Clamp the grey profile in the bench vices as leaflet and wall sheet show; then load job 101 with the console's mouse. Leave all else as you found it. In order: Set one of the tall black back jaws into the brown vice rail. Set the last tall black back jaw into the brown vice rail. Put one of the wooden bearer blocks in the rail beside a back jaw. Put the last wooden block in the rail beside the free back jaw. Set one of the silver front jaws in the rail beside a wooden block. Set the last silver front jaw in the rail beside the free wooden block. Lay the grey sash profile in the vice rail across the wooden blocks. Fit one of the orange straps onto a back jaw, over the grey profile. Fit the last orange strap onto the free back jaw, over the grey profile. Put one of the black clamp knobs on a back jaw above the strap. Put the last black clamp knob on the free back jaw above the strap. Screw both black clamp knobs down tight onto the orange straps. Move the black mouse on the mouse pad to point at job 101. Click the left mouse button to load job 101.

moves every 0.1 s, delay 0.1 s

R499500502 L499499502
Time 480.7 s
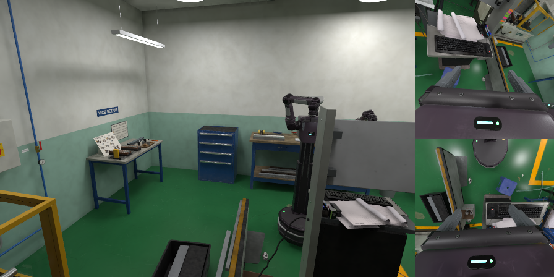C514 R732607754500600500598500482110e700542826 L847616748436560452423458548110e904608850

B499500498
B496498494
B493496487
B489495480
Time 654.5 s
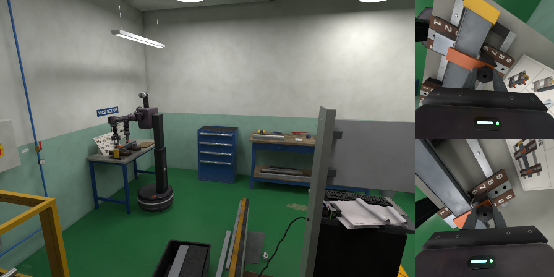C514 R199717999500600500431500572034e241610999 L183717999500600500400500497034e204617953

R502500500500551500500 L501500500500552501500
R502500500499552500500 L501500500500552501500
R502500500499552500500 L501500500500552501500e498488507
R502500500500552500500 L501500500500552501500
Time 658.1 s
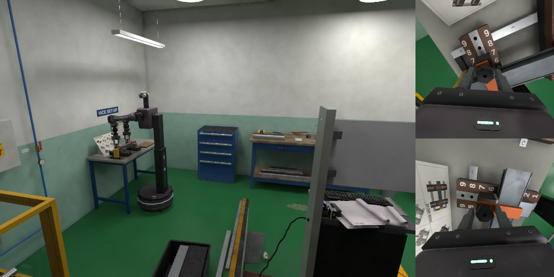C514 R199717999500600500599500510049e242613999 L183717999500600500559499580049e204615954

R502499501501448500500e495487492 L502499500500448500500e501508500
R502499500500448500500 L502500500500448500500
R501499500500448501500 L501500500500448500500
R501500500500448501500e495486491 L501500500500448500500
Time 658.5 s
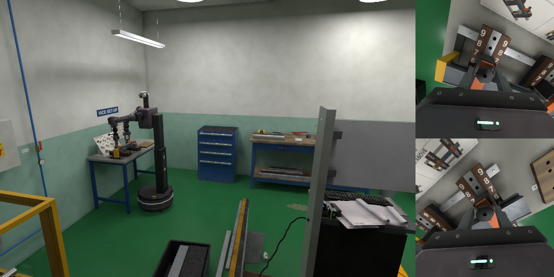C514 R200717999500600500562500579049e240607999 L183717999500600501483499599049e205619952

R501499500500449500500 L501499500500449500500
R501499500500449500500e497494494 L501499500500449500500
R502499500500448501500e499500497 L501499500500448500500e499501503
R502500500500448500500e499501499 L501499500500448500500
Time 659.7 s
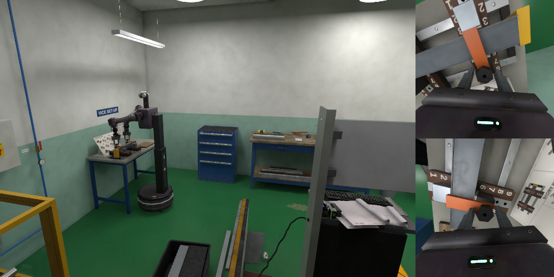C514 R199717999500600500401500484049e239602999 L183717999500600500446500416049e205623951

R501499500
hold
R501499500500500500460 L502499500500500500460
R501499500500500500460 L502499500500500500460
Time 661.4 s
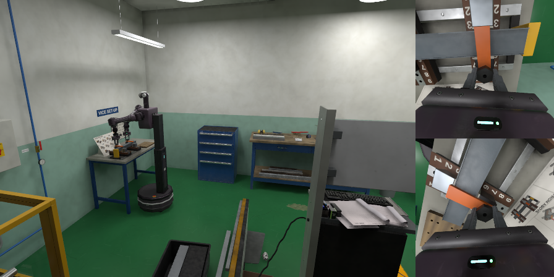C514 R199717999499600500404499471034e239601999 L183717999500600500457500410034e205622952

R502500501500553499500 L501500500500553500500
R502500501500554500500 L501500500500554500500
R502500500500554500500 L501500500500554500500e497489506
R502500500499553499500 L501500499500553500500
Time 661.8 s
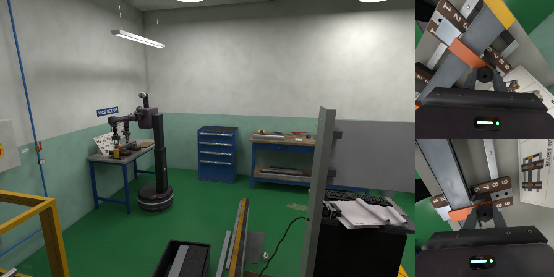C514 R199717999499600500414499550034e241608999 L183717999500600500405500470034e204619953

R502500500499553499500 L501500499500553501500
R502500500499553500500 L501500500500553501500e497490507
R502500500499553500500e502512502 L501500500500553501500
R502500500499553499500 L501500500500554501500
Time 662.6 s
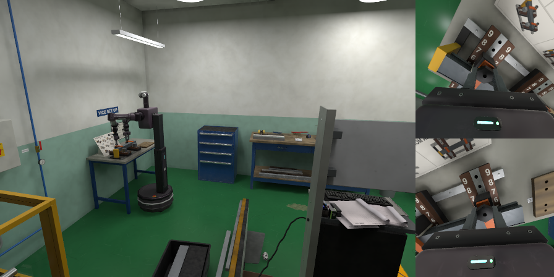C514 R199717999500600501565499576034e244621999 L183717999500600500487500599034e203606958

R501500500499554500500e502508501 L501500500500554500500
R501500499499553500500e499501499 L501500500500553501500e499496505
R501500499500553500500 L501500500500553501500e500501499
R501500499500553501500e499499499 L501500500500554500500e499501502
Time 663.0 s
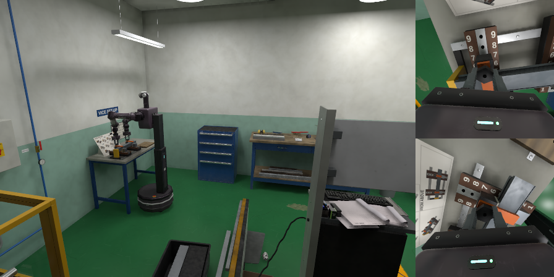C514 R200717999501600500599500514034e245623999 L183717999500600500556500583034e202603960

R501500499500554501500 L501500500500554500500e499501503
R501500500500551500500e499500499 L501500500500551500500e499500501
R501500500500541501500e498495499 L501500500500541500500
R501500500500531501500 L501500500501531500500e500504498
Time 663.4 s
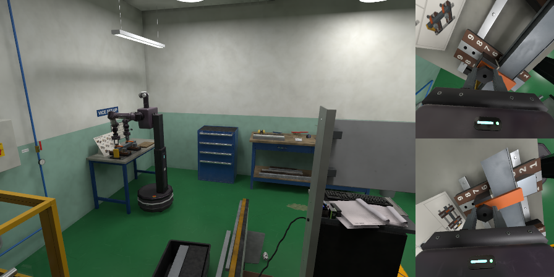C514 R200717999500600500580500440034e245623999 L183717999500600500598500518034e202603960

R501500500500527500500 L501500500501527500500
R501500500500525500500 L501500500500525500500
R501500500500525500500e498498499 L501500500500525500500e498499504
R501500500500526500500 L501500499500526500500e500504498
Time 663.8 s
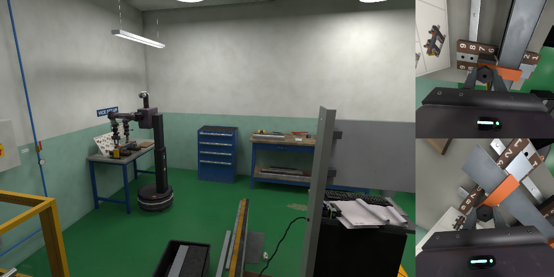C514 R200717999500600500549500413034e245624999 L183717999500600500598500478034e202603960

R501500500500526500500e499499499 L501500499500526500500
R501500500500525500500 L501500499500525500500
R501500500500517500500 L501500499500517500500
hold
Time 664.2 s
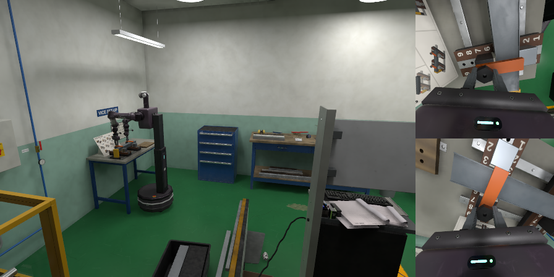C514 R200717999500600500517500402034e245622999 L183717999500600500585500447034e202603960

hold
L501500500500512501500
L501500500500520501500
L502500500500516500490
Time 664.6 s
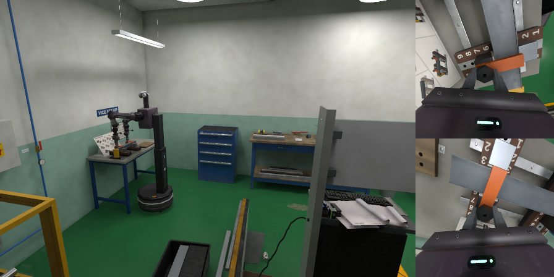C514 R200717999500600500515500401034e245623999 L183717999500600500578500437036e202602960

L503500501500507500490
L503500502500503500490
L503500502500503500490
hold
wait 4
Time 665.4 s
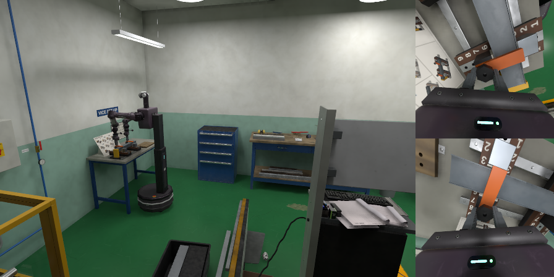C514 R200717999500600500515500401034e245623999 L183717999499600500572500431037e202601961

hold
R501500500500512500500
R501500500500520500500
R501500500500515500500
R500500500500507501490
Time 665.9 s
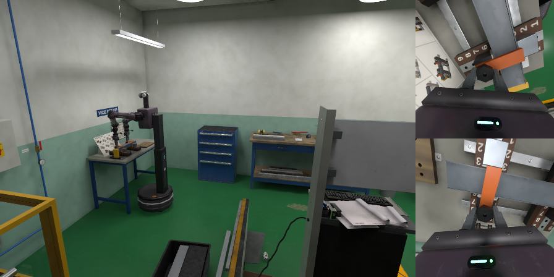C514 R200717999500600500500500400036e245624999 L183717999499600500572500431037e202601961

R499500500500504501490
R499500500500503500490
hold
hold
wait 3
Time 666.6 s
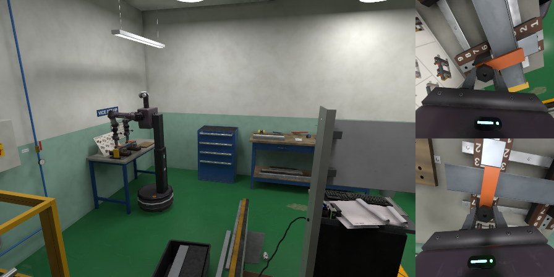C514 R200717999500600500498500400035e245624999 L183717999499600500572500431037e202601961

R501499500500500500500 L501499500500500500500
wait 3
R501499500500500500500 L501499500500500500500
hold
hold
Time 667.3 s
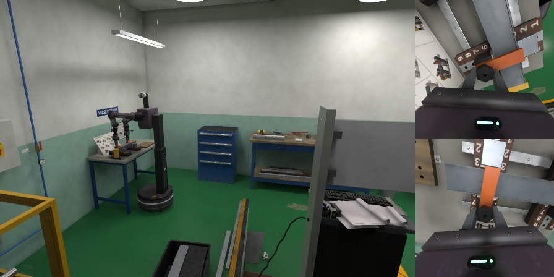C514 R200717999501600500499500400035e245624999 L183717999500600500573500432036e202601961

hold
R501499500500501500530 L501499500500501500528
hold
hold
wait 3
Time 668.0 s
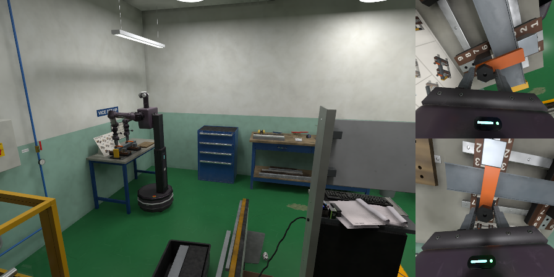C514 R200717999501600500499500400047e245624999 L183717999500600500573500431054e202601961

hold
hold
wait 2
R501486500500503501500e498486501 L503489501500502500500
R500473501500502501510e496472501 L503479501500502500511
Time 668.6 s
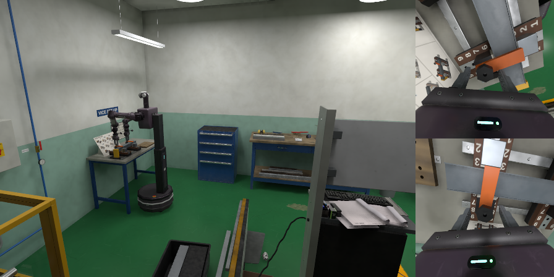C514 R200717999501600500499500400065e245624999 L183717999500600500572500431064e202601961

R502472504502494500500e496471499 L503477499501500500500
R505479507504486499500e496471497 L503480496501497500500
R505484509505478499500e494465493 L501485495503489501500
R505485511506473499500e496463492 L500489494505481501500
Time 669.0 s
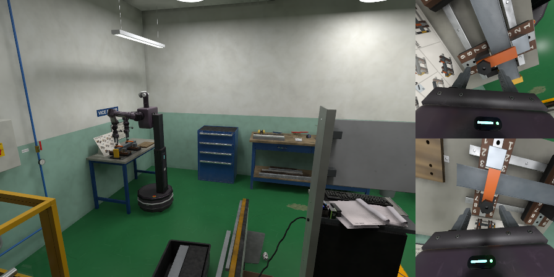C514 R200706999500600502507502400065e244611999 L183708999500600501573501431065e204595958

R505485512507471499500e497470491 L499490493506478501500
R506487513507471499500e500480495 L501491492505477501500
R506487514507471499500 L501491493505477502500
R506487515507471499500 L501491493506478502500
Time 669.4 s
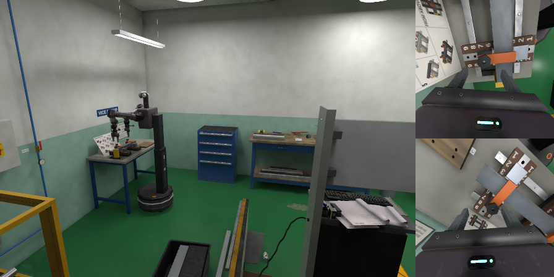C514 R202700999498599512549511413075e244598999 L183704999496600508591507458075e208596947

R506487514507471499500 L501491492506478501500
R505488513507471499500 L501491492506478501500
R505489513507471499500e507486503 L500491491505478502500
R505490513507471500500e508486503 L500492491505477502500
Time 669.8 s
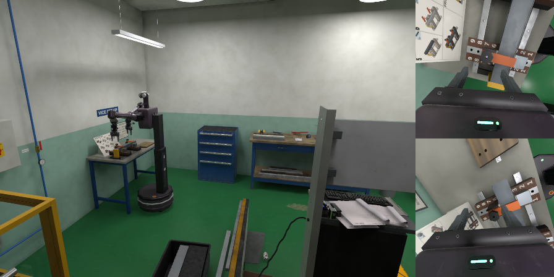C514 R204695999492598521582518446075e246592999 L183700999490598515599511492075e213598937

R505491512507471499500e508488504 L500491492506478502500
R505491512507471499500e510495508 L500491492506478502500
R504492513507471499500 L500491492506478501500
R504493513507471499500 L500491492505478501500
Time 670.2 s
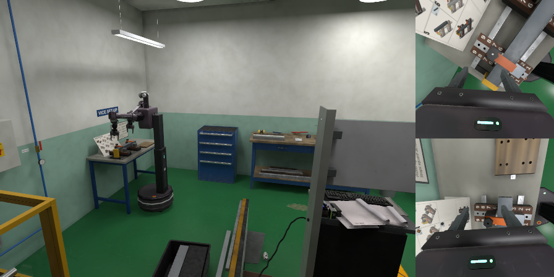C514 R206691999483595526597520490075e251587999 L182696999481596519595513528075e219600928

R504493512507471499500 L500492491505478502500
R505494512506471499500 L500493492506478502500e508502492
R505495512506471500500e521503518 L500493492506477501500e508500493
R505496511507471500500e523513522 L500493493505477501500
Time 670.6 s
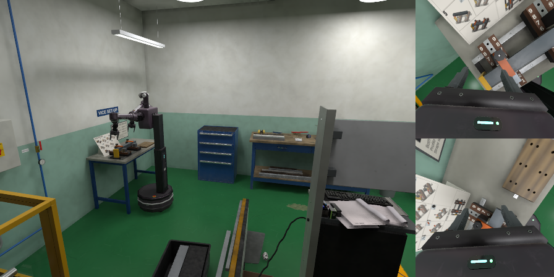C514 R207688999473593525592517536075e259584999 L182693999473594519579511560075e224601922

R505498511507471499500e525519523 L500494493505478502500
R504498510507471499500e528518522 L500494493506478502500
R504498508507470499500e531521521 L501495494506478502500
R504498507507470499500e531521518 L500495493505478502500
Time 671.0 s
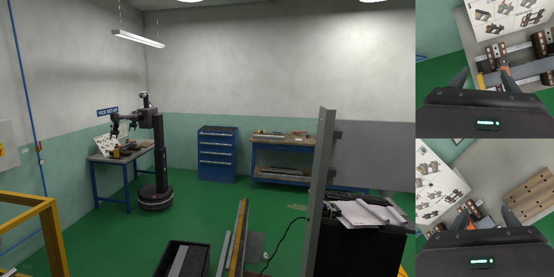C514 R209687999464591520567510573075e271591999 L181690999464592517553505584075e227602919

R504500507507472499500e529516514 L500496493504482501500
R504502506506475500500e527517511 L500497493503486501500
R504507507504485500500e521515508 L501502491502492500500
R504511507e511511504 L502505491
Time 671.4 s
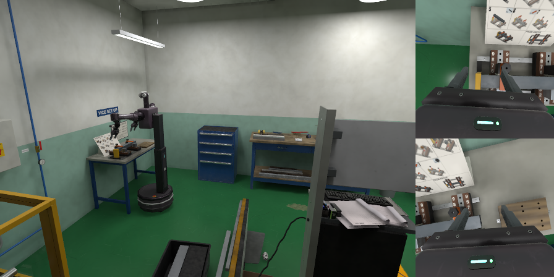C514 R210687999458590512530501595075e284599999 L181689995458590512527500596075e228602919

R503508504e503505501 L501504494
L501502498
hold
hold
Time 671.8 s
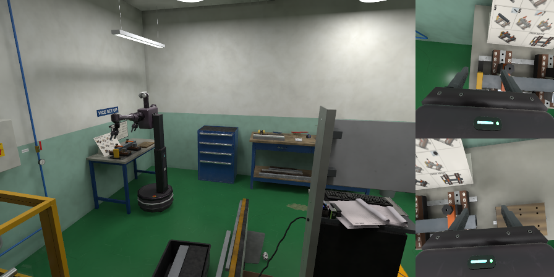C514 R211690999457590512526500597075e288602999 L181690993458590512525499597075e230604917

hold
hold
B499501501
B495502506
B490504513
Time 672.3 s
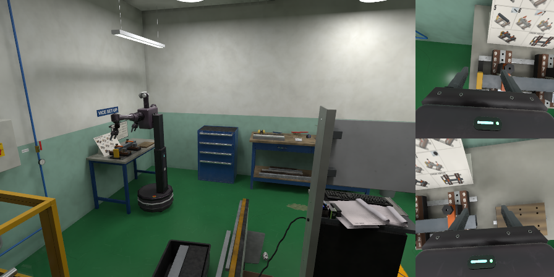C514 R211690999457590512526500597075e287602999 L181690993458590511525499597075e230604917

B485507520
B479510526
B474512532
L502499497 B470513538
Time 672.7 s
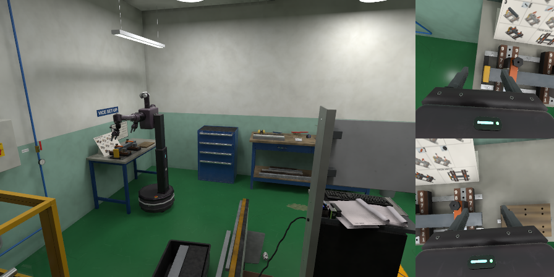C514 R212691999457590509521500598075e286602999 L189690982458590509519500598075e242604908

B465515544
R501500500 B461517550
B457519555
B453520559
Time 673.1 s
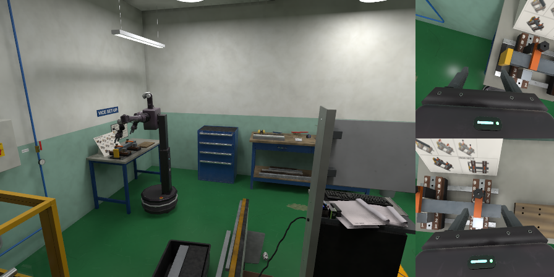C514 R216690999456590503507500600075e282602999 L209690956457590503506499600075e272604891

B449521564
B445522568
B442523572
B441524574
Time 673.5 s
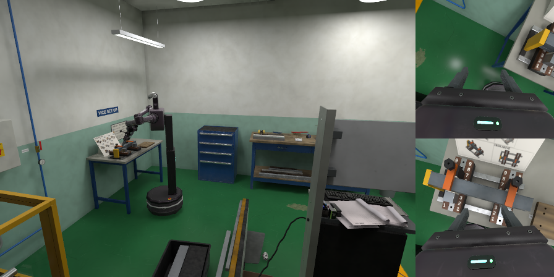C514 R229690999456590493485500599075e281602999 L251691921457590494483499599075e335604870

B439525577
B436525579
B435525581
B435526582
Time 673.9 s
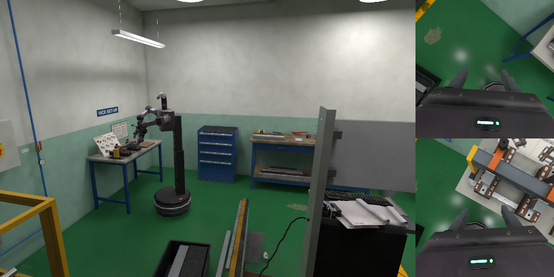C514 R253690999459590483461500592075e287602999 L304691894460590484460499592075e398604865

B435526582
B435526581
B435526580
B436525580
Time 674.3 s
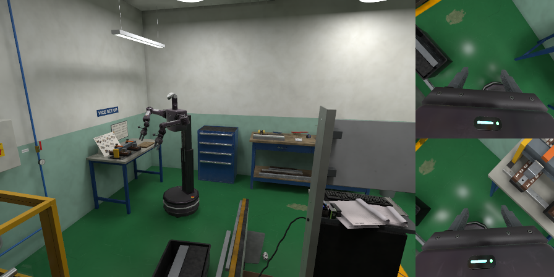C514 R282690981464590474441500581075e295602999 L357690882465590475441499580075e447604872

B438524578
B440524575
B442524573
B445523569
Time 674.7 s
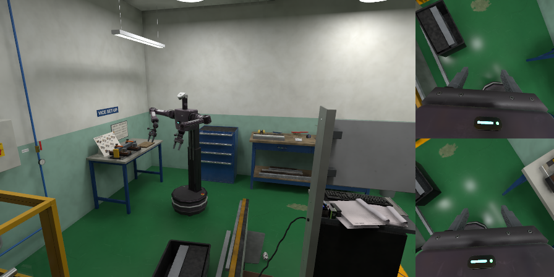C514 R319690961471590466424500564075e310602999 L416690883472590467423499564075e505604895

B448521566
B451520562
B455519557
B459518551
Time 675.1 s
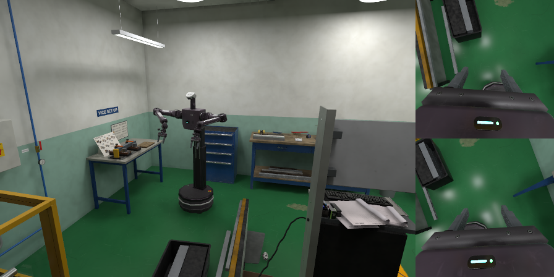C514 R354690951479590461412500547075e327602999 L465690894479590462411499546075e550604925

B463516546
B468514541
B473512535
B478510529
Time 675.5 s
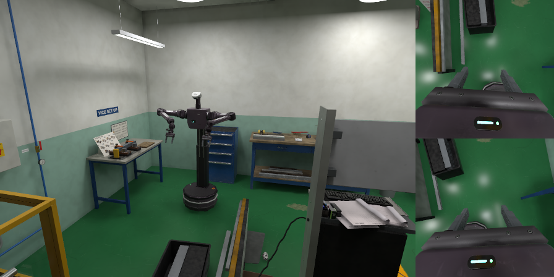C514 R379690948485590458406500534075e340602999 L498690909485590459405499533075e577604951

B482508522
B487506516
B493504509
hold
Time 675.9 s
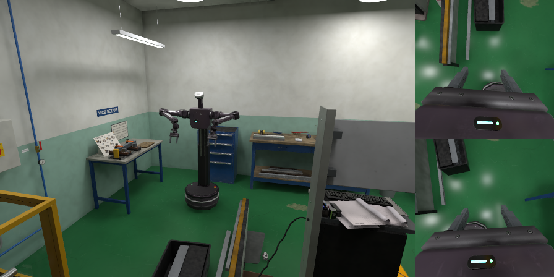C514 R392690948488590457404500527075e348602999 L513690918488590458403499526075e589604966

B500502500
B500504500
B500508500
B500511500
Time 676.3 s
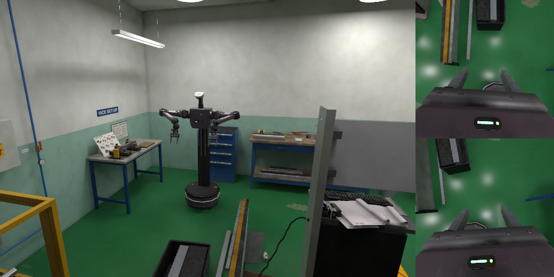C514 R393691948488590457403500526075e349602999 L514691918489590459403499525075e590604967

B500514500
B499517500
B499521500
B500523499
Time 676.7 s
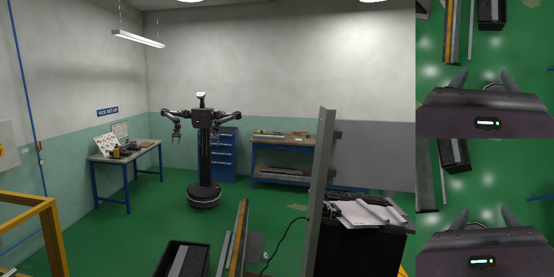C514 R399690947488590457403500526075e355602999 L520690917489590458403499525075e597604966

B500525499
B499528500
B499531500
B499534500
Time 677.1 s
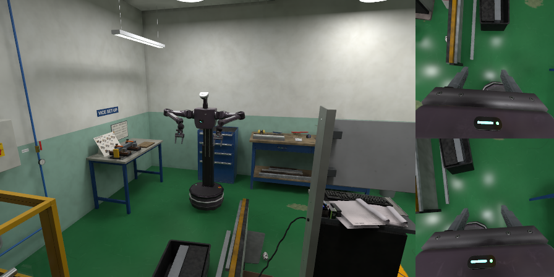C514 R410691944488590457403500526075e366602999 L531690914489590458403499525075e608604963

B499537500
B499539500
B499541500
B499544500
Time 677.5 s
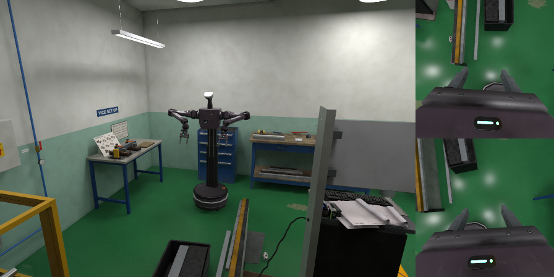C514 R426690941488590457403500526075e382602999 L547690911489590458403499525075e623604959

B499546500
B499548500
B499550500
B499553500
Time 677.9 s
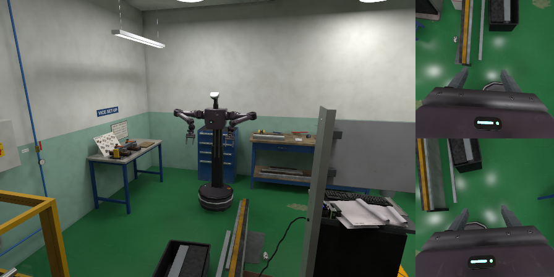C514 R446690936488590457403500526075e402602999 L567690906489590458403499525075e643604955

B499554500
B499556499
B499557499
B498559500
